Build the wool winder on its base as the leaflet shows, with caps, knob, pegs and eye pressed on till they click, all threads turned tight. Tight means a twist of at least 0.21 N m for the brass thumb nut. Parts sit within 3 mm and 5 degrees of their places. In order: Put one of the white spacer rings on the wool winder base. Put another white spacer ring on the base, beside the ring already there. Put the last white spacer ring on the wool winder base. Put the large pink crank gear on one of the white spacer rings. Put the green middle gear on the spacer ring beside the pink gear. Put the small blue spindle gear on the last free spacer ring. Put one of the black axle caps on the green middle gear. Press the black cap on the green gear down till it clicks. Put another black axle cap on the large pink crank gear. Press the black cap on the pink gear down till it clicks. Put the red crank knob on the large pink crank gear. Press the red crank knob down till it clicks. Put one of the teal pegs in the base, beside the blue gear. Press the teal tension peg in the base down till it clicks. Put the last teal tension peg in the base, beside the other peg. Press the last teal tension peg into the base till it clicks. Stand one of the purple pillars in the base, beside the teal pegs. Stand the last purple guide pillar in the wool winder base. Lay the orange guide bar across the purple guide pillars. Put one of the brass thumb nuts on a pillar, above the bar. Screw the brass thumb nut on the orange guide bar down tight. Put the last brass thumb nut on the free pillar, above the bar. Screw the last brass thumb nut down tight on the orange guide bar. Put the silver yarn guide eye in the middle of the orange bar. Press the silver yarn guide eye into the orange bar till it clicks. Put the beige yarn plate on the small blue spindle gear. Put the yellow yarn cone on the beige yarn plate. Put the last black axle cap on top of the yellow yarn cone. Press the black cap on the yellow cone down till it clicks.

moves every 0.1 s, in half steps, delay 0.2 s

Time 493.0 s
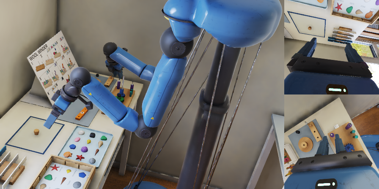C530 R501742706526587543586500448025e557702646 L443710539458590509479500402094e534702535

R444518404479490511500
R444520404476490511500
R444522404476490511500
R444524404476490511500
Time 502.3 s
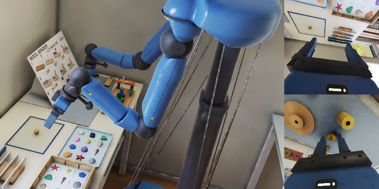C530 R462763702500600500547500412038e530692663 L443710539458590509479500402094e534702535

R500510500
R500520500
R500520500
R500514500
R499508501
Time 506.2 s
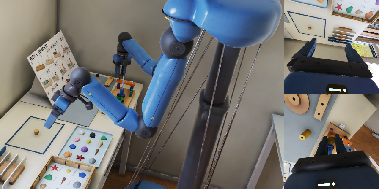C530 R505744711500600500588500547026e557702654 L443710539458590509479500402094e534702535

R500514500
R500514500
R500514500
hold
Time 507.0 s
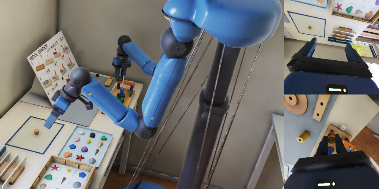C530 R505749712500600500590500543026e558702653 L443710539458590509479500402094e534702535

R500506500499618501500
R500506500499620501500
R500506500500620500500
R500506500500618500500
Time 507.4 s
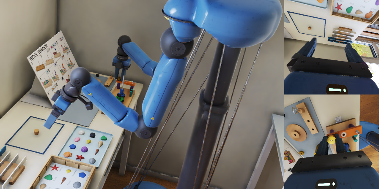C530 R505749712500600501591501458026e558702653 L443710539458590509479500402094e534702535

R500506500499618501500
R501506499499620501500
R501506499499620501500
R501506499497618500500
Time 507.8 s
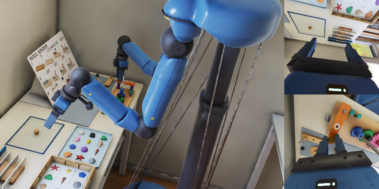C530 R505749712500600501524501403026e558702653 L443710539458590509479500402094e534702535

R501504499499620499500
R501504499499620499500
R500504500500620500500
R500504500500620500500
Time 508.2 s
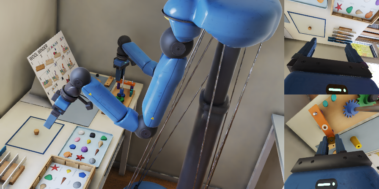C530 R505749712500600500440500420025e558702653 L443710539458590509479500402094e534702535

R500504500499618501500
R500504500499618501500
R500504500500620500500
R500504500500620500500
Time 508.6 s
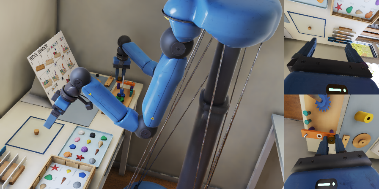C530 R505749712500600500400500497025e558702653 L443710539458590509479500402094e534702535

R500504500499618501500
R501504499500618500500
R501504499500620500500
R501504499500620500500
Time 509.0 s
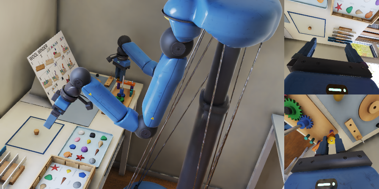C530 R505749712500600500435500576025e558702653 L443710539458590509479500402094e534702535

R501504499500620500500
R501504499500618500500
R501504499500610500500
R501504499500570500500
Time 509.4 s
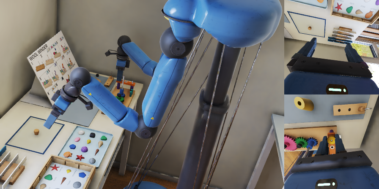C530 R505749712500600500519500598025e558702653 L443710539458590509479500402094e534702535

R501504499500526500500
hold
hold
R501504499500500500510
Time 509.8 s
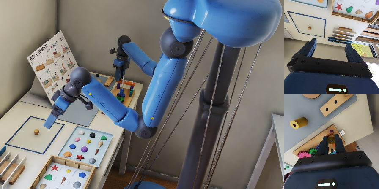C530 R505749712500600500558500582025e558702653 L443710539458590509479500402094e534702535

hold
hold
hold
R500498500500492500500
R500498500500450500500
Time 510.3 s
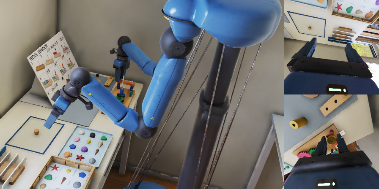C530 R505750711500600500558500582035e558702653 L443710539458590509479500402094e534702535

R499496501500406500500
R499496501500386500500
R500496500500382500500
R500496500500382500500
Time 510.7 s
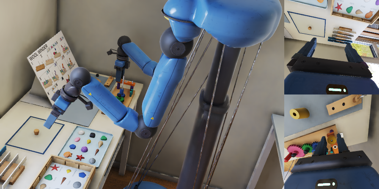C530 R505749711500600500524500597035e558702653 L443710539458590509479500402094e534702535

R500496500500382500500
R500496500500382500500
R501498499500382500500
R501498499500382500500
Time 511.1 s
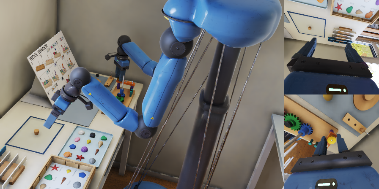C530 R505749712500600500439500580035e558702653 L443710539458590509479500402094e534702535

R500498500500382500500
R500498500500380500500
R500500500500382500500
R500500500501382499500
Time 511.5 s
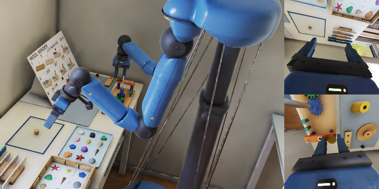C530 R505748711500600500400500502035e558702653 L443710539458590509479500402094e534702535

R500500500501382499500
R500500500500382500500
R501500501500382500500
R501498501500382500500
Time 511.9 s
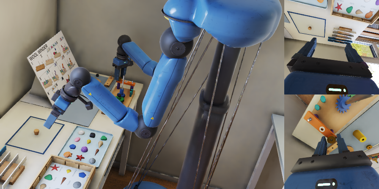C530 R505748711500600500436500423035e558702653 L443710539458590509479500402094e534702535

R500498500501382499500
R500500500501382499500
R500500500500382500500
R500500500500382500500
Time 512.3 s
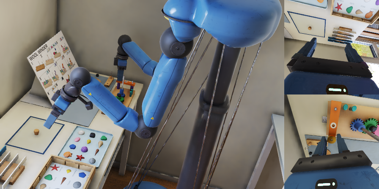C530 R505748712500600500520500402035e558702653 L443710539458590509479500402094e534702535

R500500500500382500500
R501500499500382500500
R500498500500382500500
R500498500501380499500
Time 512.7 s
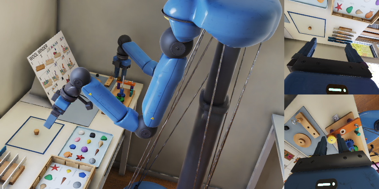C530 R505748712500600500589500455035e558702653 L443710539458590509479500402094e534702535

R500500500501390499465
R500500500500432500500
hold
R500500500500496500500
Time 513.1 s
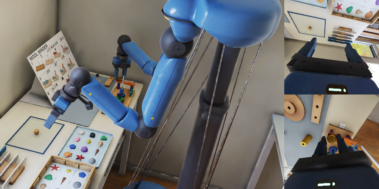C530 R505748712500600500592499539035e558702653 L443710539458590509479500402094e534702535

hold
hold
hold
hold
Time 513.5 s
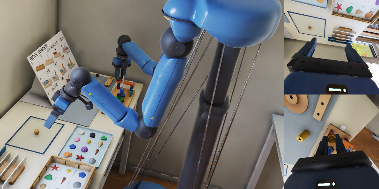C530 R505748712500600500587500549027e558702653 L443710539458590509479500402094e534702535

R501502499500550500500
R501506499500600500500
R501506499500618500500
R500506500500620500500
R500506500499618501500
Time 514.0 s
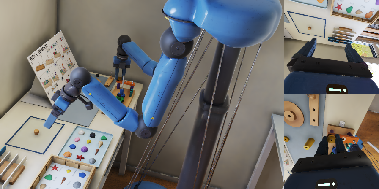C530 R505748712500600500600500504027e558702653 L443710539458590509479500402094e534702535

R500506500499618501500
R500506500500620500500
R500506500500620500500
R500506500500620500500
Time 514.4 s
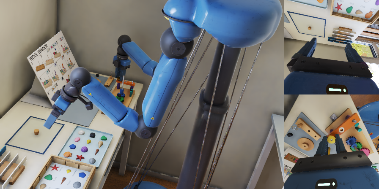C530 R505748712500600500565500424027e558702653 L443710539458590509479500402094e534702535

R500506500500620500500
R500506500500620500500
R500506500500620500500
R500506500500618500500
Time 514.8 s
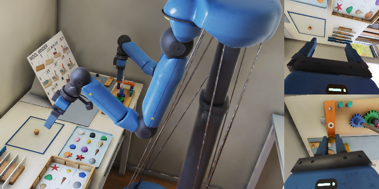C530 R505748712500600500481500402027e557702653 L443710539458590509479500402094e534702535

R500506500501618501500
R500506500501620501500
R500506500500620500500
R500506500499620501500
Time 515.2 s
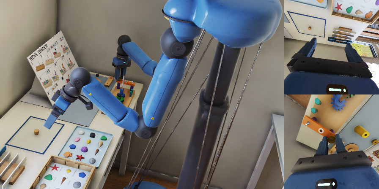C530 R505748712500600501412500453027e558702653 L443710539458590509479500402094e534702535

R500506500499620501500
R500506500499620501500
R500506500500620500500
R500506500500620500500
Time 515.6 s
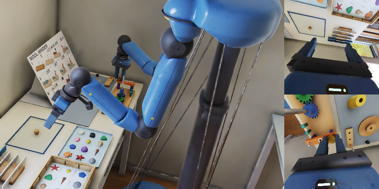C530 R505748712500600500409500540027e558702653 L443710539458590509479500402094e534702535

R500506500500618500500
R500506500500620500500
R500506500500620500500
R500506500499620501500
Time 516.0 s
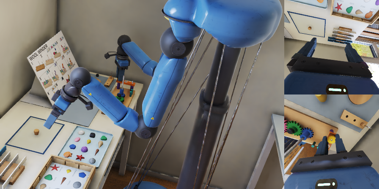C530 R505748712500600500474500597027e557702653 L443710539458590509479500402094e534702535

R501506499501610501500
R501506499500570500500
hold
hold
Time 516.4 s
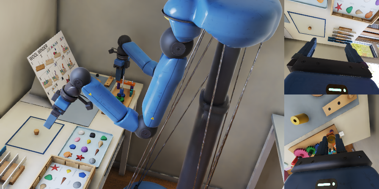C530 R505749712500600501553500584027e558702653 L443710539458590509479500402094e534702535

hold
R500506500500502500510
R500506500500502500508
hold
hold
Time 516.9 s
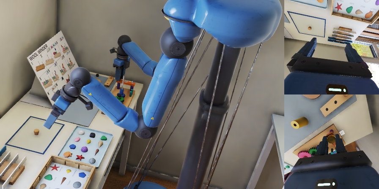C530 R505749712500600501558500582027e558702653 L443710539458590509479500402094e534702535

R500502500
hold
R501498499500472500500
R500498500500424500500
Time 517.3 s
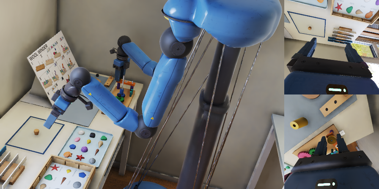C530 R505749712500600500558500581035e558702653 L443710539458591509479500402094e534702535

R500498500500394500500
R500498500500384500500
R500498500500382500500
R500498500500380500500
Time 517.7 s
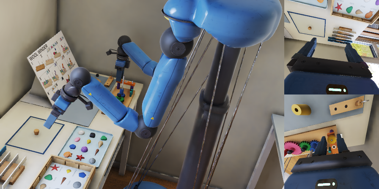C530 R505749711500600500514500599035e558702653 L443710539458590509479500402094e534702535

R500498500500380500500
R500498500500382500500
R500498500501382499500
R500498500501382499500
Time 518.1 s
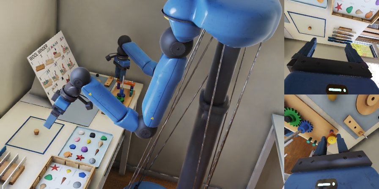C530 R505749711500600500431500572035e558702653 L443710539458590509479500402094e534702535

R500498500500382500500
R500500500500382500500
R500500500500382500500
R501500499500382500500
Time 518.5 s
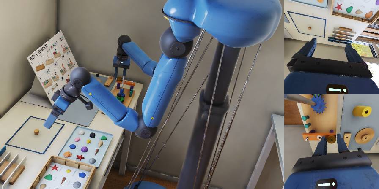C530 R505748711500600500400500491035e558702653 L443710539458590509479500402094e534702535

R501500501500382500500
R500500500501382499500
R500500500501382499500
R500500500500382500500
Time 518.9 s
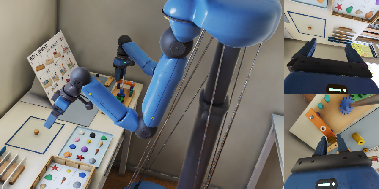C530 R505749711499600500445500417035e558702653 L443710539458590509479500402094e534702535

R500498500500382500500
R500498500500380500500
R500500500501380499500
R500500500501382499500
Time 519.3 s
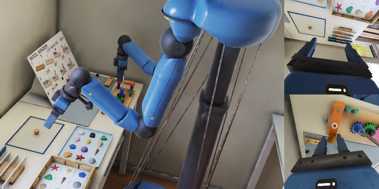C530 R505748712500600500530500405035e558702653 L443710539458590509479500402094e534702535

R501500499500382500500
R500500500500382500500
R500500500500382500500
R500498500500382500500
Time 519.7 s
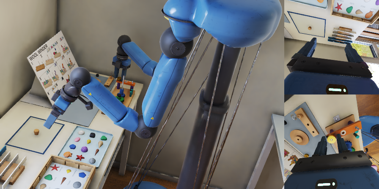C530 R505749711500600500594500465035e558702653 L443710539458590509479500402094e534702535

R500498500500408500465
R500500500500456500500
hold
hold
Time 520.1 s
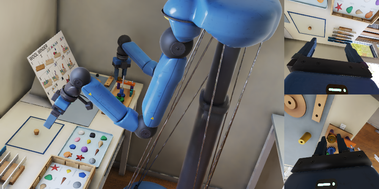C530 R505748711500600500589500545035e558702653 L443710539458590509479500402094e534702535

hold
hold
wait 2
R500502500500550500500
R500506500500600500500
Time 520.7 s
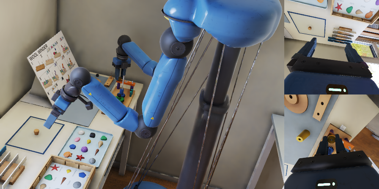C530 R505749712500600500587500549026e558702653 L443710539458590509479500402094e534702535

R500506500500618500500
R500506500500620500500
R500506500500618500500
R500506500500618500500
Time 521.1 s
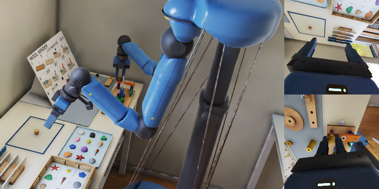C530 R505749712500600500600500492025e558702653 L443710539458590509479500402094e534702535

R500506500500620500500
R500506500500620500500
R501506499500620500500
R501506499500620500500
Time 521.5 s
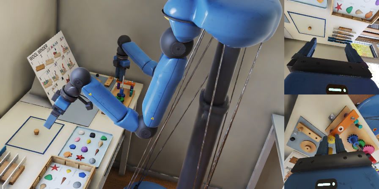C530 R505749712500600500556500417025e557702653 L443710539458590509479500402094e534702535

R501506499500620500500
R501506499501618501500
R501506499501618501500
R501506499500620500500
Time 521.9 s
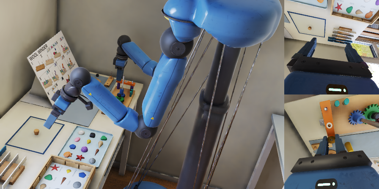C530 R505749712500600500470500405025e557702653 L443710539458590509479500402094e534702535

R501506499499620501500
R501506499499620501500
R501506499499618501500
R501506499499618501500
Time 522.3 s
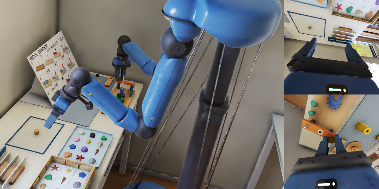C530 R505749712500600501407500464025e558702653 L443710539458590509479500402094e534702535

R501506499499620501500
R501506499499620501500
R501506499499620501500
R500506500499620501500
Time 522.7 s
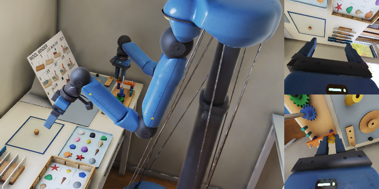C530 R505749712500600501413500550025e558702653 L443710539458590509479500402094e534702535

R500506500499620501500
R500506500500618500500
R500506500500620500500
R500506500500612500500
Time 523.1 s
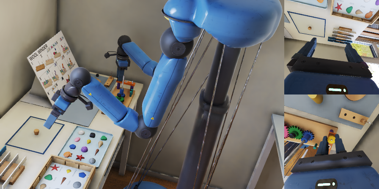C530 R505749712500600500486500599025e558702653 L443710539458590509479500402094e534702535

R500506500500570500500
hold
hold
hold
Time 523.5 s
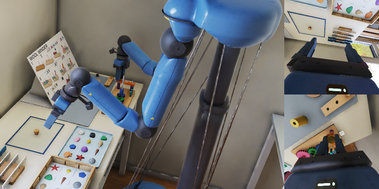C530 R505749712500600500556500583025e558702653 L443710539458590509479500402094e534702535

R500506500500500500510
hold
hold
hold
hold
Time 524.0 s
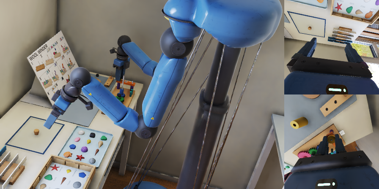C530 R505749711500600500558500582032e558702653 L443710539458590509479500402094e534702535

hold
R501498499500474500500
R501498499500426500500
R500498500500394500500
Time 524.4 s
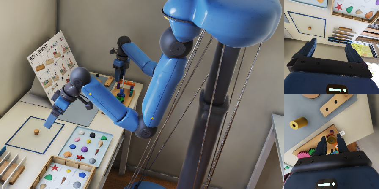C530 R505750712500600500555500583035e558702653 L443710539458590509479500402094e534702535

R499498501500384500500
R500498500500382500500
R500496500500380500500
R500496500500382500500
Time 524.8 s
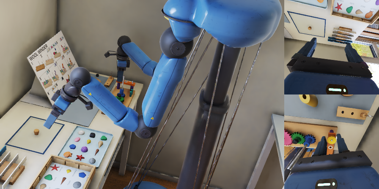C530 R505749712500600500480500598035e558702653 L443710539458590509479500402094e534702535

R500498500500382500500
R500498500500382500500
R500498500500382500500
R500498500500382500500
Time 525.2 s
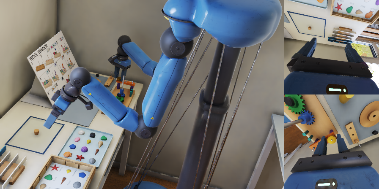C530 R505749711500600500411500545035e558702653 L443710539458590509479500402094e534702535

R500500500501382499500
R500500500501382499500
R501500499500382500500
R501500501500382500500
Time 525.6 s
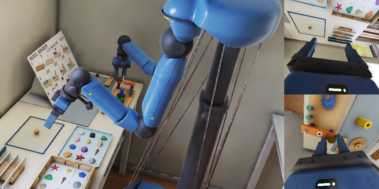C530 R505749711500600500409500459035e558702653 L443710539458590509479500402094e534702535

R501500501500382500500
R500500500501380499500
R500500500501382499500
R500498500500382500500
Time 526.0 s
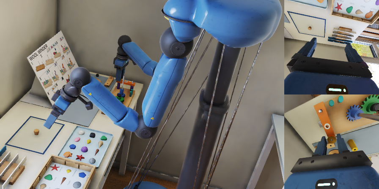C530 R505749712500600500487500401035e558702653 L443710539458590509479500402094e534702535

R500498500500382500500
R500500500500382500500
R500500500500382500500
R500500500501382499500
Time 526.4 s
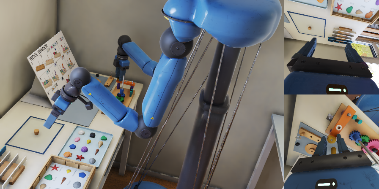C530 R505749712500600500561500420035e558702653 L443710539458590509479500402094e534702535

R500500500501382499500
R501500499500382500500
R500498500500382500500
R500498500500408500465
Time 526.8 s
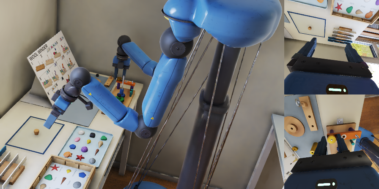C530 R505749712500600500600500498035e558702653 L443710539458590509479500402094e534702535

R500500500500456500500
R500500500500488500500
hold
hold
